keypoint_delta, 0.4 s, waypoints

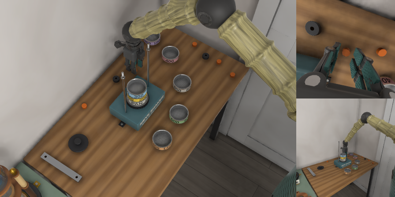R -58 1417 1025, 0 100 1, 58 0 82, 36. Camera 1458, 0 86 52, 100 0 0

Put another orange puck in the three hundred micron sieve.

R501520500501501505496501497
